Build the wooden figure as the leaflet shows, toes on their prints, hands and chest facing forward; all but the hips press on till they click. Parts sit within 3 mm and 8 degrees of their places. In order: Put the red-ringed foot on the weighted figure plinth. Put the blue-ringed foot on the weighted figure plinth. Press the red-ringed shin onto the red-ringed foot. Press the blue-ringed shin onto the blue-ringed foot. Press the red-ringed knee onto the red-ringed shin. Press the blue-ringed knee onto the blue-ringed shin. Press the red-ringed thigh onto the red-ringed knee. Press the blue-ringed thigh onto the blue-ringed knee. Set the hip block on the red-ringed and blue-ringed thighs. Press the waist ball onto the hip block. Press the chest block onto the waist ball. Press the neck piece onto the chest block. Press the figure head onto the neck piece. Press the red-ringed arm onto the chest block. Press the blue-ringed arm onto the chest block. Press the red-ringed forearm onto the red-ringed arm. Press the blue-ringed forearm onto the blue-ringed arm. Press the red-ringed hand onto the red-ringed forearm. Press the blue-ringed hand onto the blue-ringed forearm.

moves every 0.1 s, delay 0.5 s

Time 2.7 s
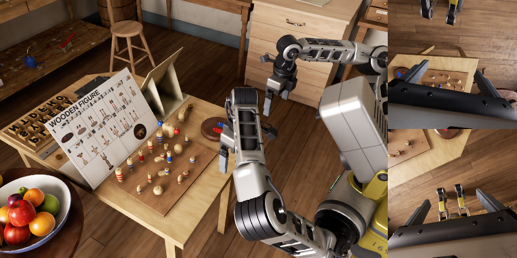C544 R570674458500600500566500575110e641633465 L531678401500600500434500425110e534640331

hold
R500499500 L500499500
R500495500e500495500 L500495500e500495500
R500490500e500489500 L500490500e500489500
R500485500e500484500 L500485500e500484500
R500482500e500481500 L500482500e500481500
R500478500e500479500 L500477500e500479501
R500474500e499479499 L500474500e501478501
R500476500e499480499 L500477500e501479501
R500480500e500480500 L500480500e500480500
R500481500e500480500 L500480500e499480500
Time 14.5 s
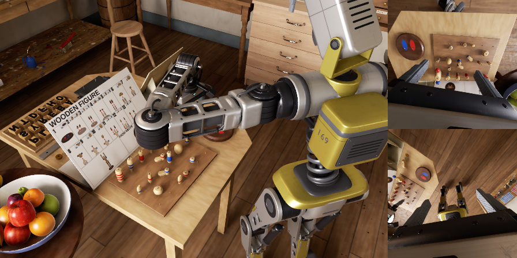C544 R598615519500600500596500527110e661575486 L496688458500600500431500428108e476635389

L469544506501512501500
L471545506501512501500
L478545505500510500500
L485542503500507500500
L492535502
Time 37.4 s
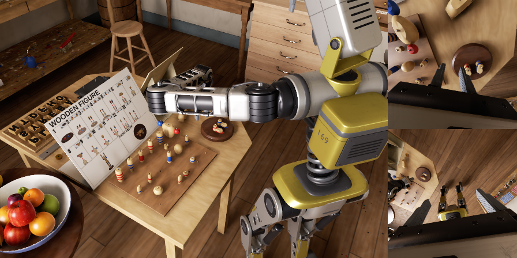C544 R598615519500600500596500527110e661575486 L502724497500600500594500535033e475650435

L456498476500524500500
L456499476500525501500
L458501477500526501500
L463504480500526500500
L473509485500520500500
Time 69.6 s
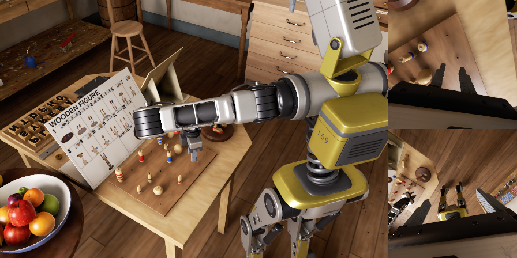C544 R598615519500600500596500527110e661575486 L500738461500600500526500403033e472645405

L501509510
L500515503
L500512500
hold
hold
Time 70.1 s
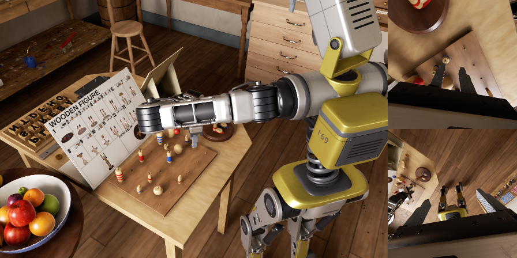C544 R598615519500600500596500527110e661575486 L501734476500600500518500402033e472650417

hold
hold
L500490500
L500482501
L500488505e499494503
L500499508
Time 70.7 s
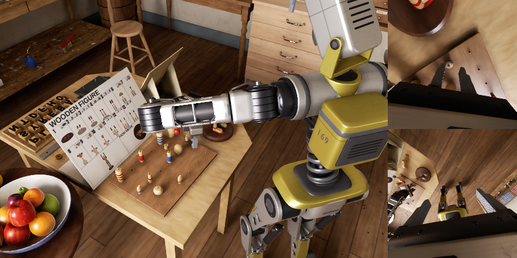C544 R598615519500600500596500527110e661575486 L501739477500600500518500402033e473652418

L500509506
L500515502
L500511500
L500504500
hold
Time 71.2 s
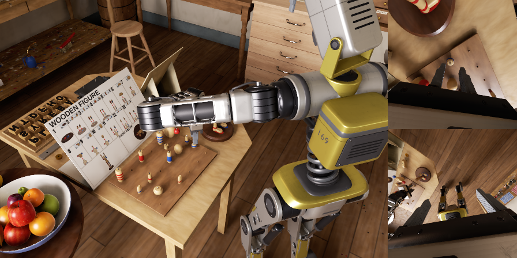C544 R598615519500600500596500527110e661575486 L501734479500600500518500402033e472650419

hold
hold
L500508500
L500516500
L500517500
L500513500
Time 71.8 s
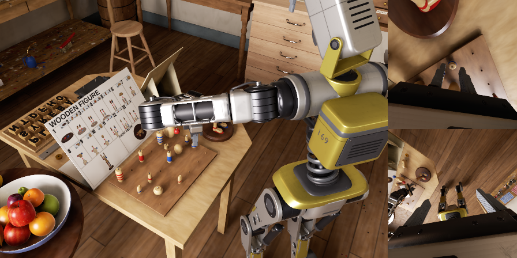C544 R598615519500600500596500527110e661575486 L501739479500600500518500402033e473652421

L500507499
hold
L500500500
hold
hold
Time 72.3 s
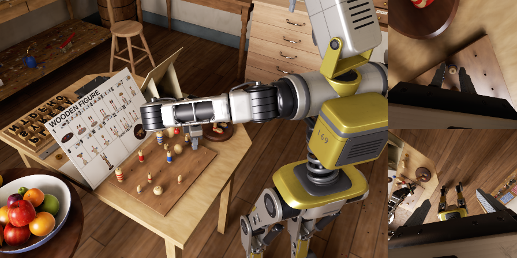C544 R598615519500600500596500527110e661575486 L501745479500600500518500402033e474655423

L500500500500500500467
hold
hold
hold
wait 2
L500489500
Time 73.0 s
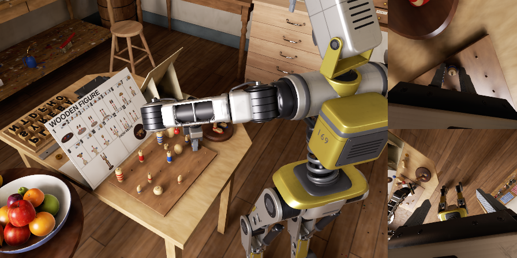C544 R598615519500600500596500527110e661575486 L501746479500600500518500402021e474655423

L500476501
L500469501
L500467501499498500500
L503468507499494500500
L505470515500489500500
L508471521500486500500
L510471525500483500500
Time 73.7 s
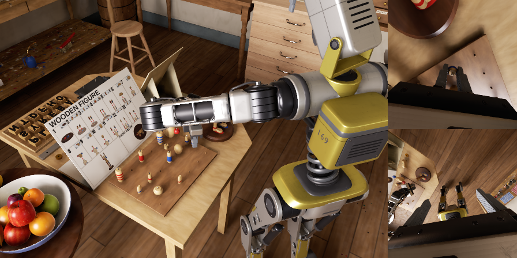C544 R598615519500600500596500527110e661575486 L501737479500600500518500402021e473652420

L513472528500482500500
L516473529500482500500
L521478528500483501500e508497534
L527483527500483501500e510499535
L531488526500482500500
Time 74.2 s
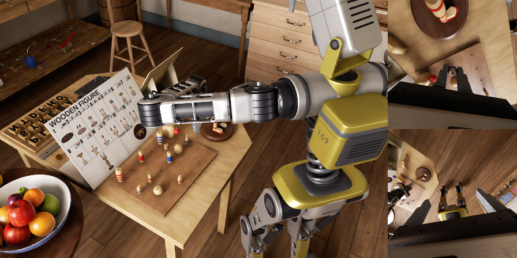C544 R598615519500600500596500527110e661575486 L504722486500600500535500406021e473649425

L533492524500482500500
L531497521501483500500
L526502517501484500500
L518508512500487500500
L512511507500491500500
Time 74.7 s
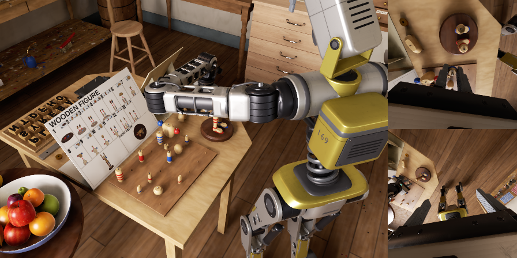C544 R598615519500600500596500527110e661575486 L517709503500600500567500426021e478650443

L506508503
hold
hold
hold
hold
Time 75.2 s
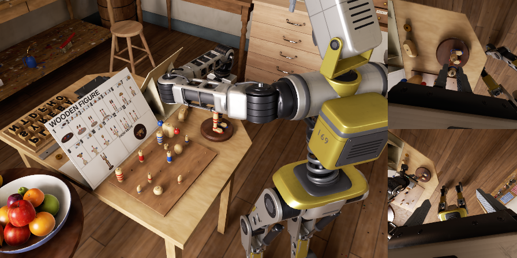C544 R598615519500600500596500527110e661575486 L529710511499600500584500445021e485653455

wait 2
L499508501
L499516501
L499517500
L500513500
L500508500
hold
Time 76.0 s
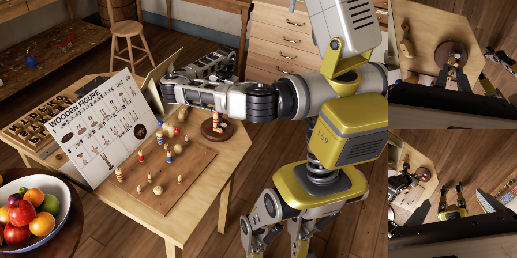C544 R598615519500600500596500527110e661575486 L530713512499600500585501447021e485654455

hold
hold
L500504500
L500508500
L500510500
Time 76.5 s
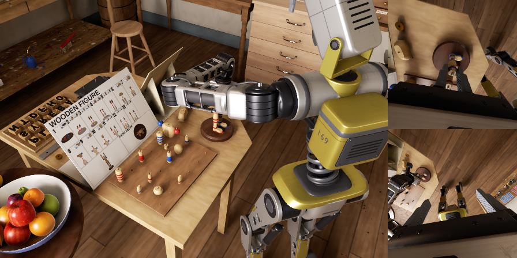C544 R598615519500600500596500527110e661575486 L530719512499600500585500447021e486657455

L500512500
L500512500
hold
hold
hold
L500506499
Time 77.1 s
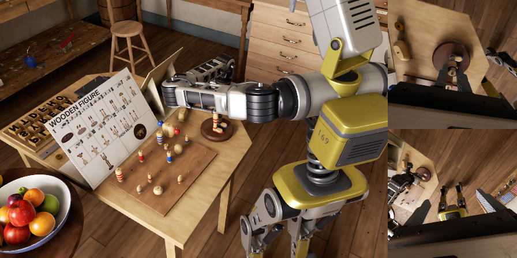C544 R599615518500600500596500527110e661575486 L530720512499600500585501447021e486657455

L500503499
L500500500
L500498500
L500497500
hold
hold
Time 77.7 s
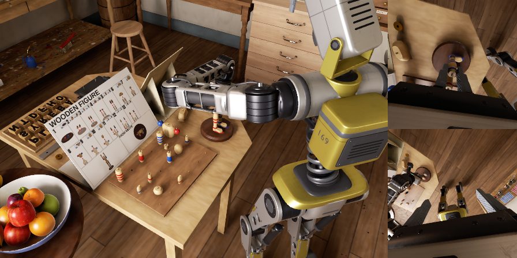C544 R598615519500600500596500527110e661575486 L530721512499600500585501447021e486658455

L500499500
L500500500500500500512
hold
hold
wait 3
L500489500
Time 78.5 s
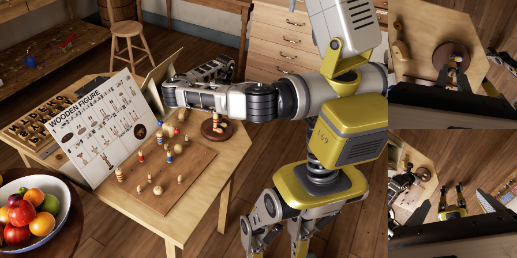C544 R598615519500600500596500527110e661575486 L530721512499600500585501447033e486658455

L499477499
L494473495
L487476490
L475485481
L464496472500500499504
L459504468
L459507468
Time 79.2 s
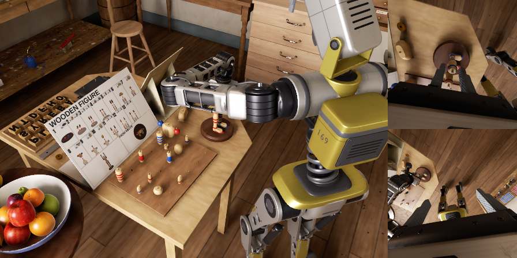C544 R598615519500600500596500527110e661575486 L529714512499600500585501447033e484654454

L459509467
L458509467
L458509468
L459509468
L459508468
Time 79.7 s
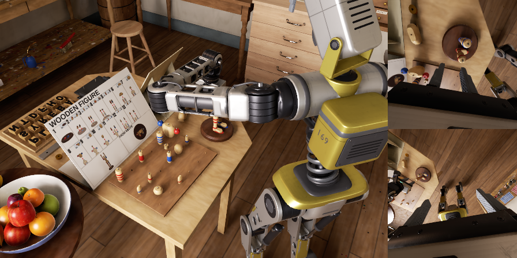C544 R598615519500600500596500527110e661575486 L512710498500600500585500447037e474650434

L459508467
L459509467
L459509468
L458509468
L458508468
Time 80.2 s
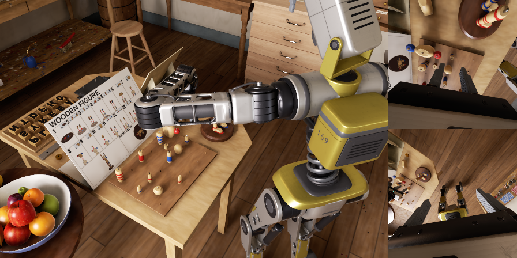C544 R598615519500600500596500527110e661575486 L490715480500600500585500447037e471643410

L459508468
L459509468
L459509468
L459508467
L459508468
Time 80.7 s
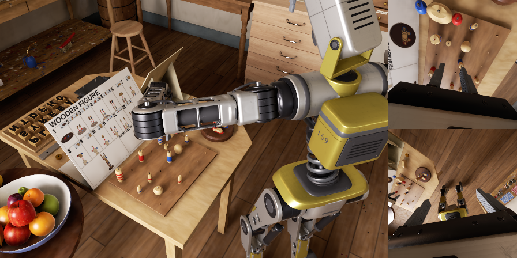C544 R598615519500600500596500527110e661575486 L467720462500600500585500447037e474636395

L461508470e500503498
L469507476e499505500
L478504483500500501500
L488502491
hold
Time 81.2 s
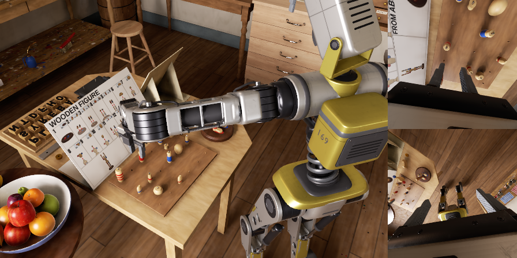C544 R598615519500600500596500527110e661575486 L442725442501600500585500447037e475633390

hold
hold
hold
L501510500
L501521500
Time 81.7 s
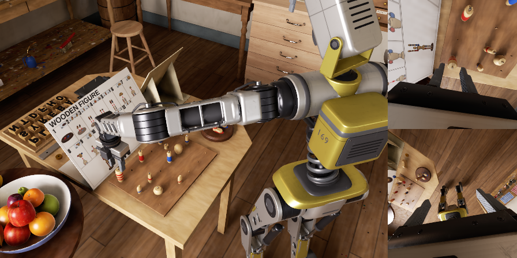C544 R598615519500600500596500527110e661575486 L432727434500600500585500447037e475634391

L500525500
L500522500
L500518500
L500513501
L500507500
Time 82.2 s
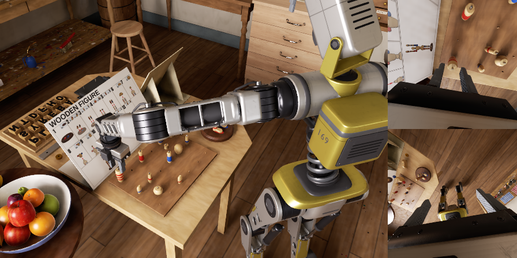C544 R598615519500600500596500527110e661575486 L432732434500600500585500447037e474636393

L500502500
hold
hold
L500500500
hold
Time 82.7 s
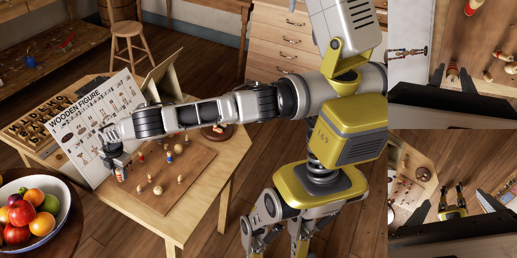C544 R598615519500600500596500527110e661575486 L432740434500600500585500447037e473639397

hold
L500500500500500500463
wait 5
L500489500
L502478501
L511472508
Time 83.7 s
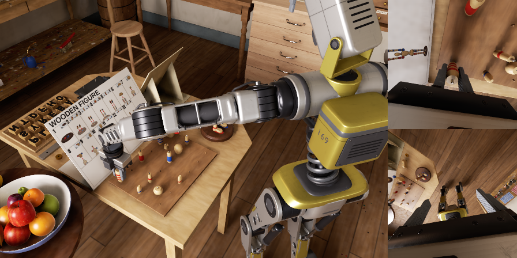C544 R598615519500600500596500527110e661575486 L432740434500600500585500447025e473639397

L522471516
L531475523
L537479527
L540482530
L541484530
L541484530
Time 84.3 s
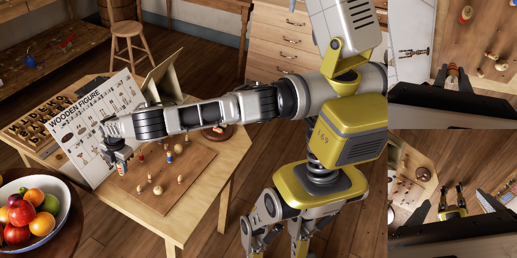C544 R598615519500600500596500527110e661575486 L437729438499600500585500447025e475634391

L541484531
L541484531
L541484530
L541485530
L542485530
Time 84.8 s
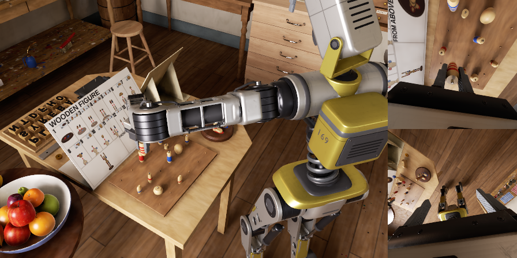C544 R598615519500600500596500527110e661575486 L461718456499600500585501447025e475633391

L541486530
L541487531e496513537
L542488531e498510541
L542489531500500499500
L542491531
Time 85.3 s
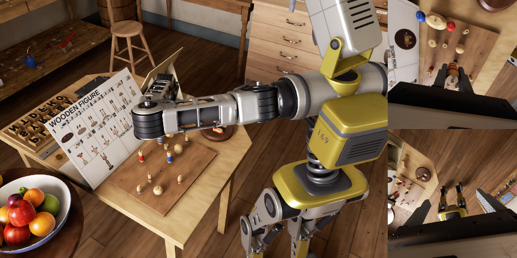C544 R598615519500600500596500527110e661575486 L481710471499600500585501447025e472639401

L542491532
L542493532
L540495531
L533497524
L523499517
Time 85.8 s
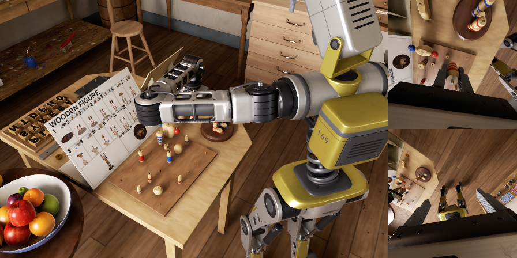C544 R598615519500600500596500527110e661575486 L504704488500600500585500447025e472645424

L512500509
hold
hold
hold
hold
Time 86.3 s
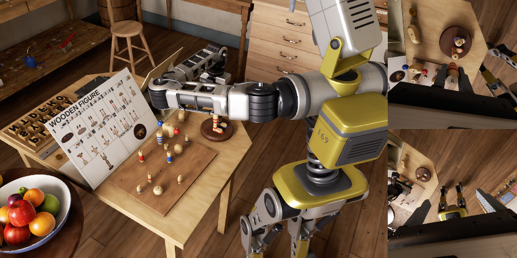C544 R598615519500600500596500527110e661575486 L523701503500600500585500447025e479650446

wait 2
L500508499
L500516498
L500517499
L500514500
L500508500
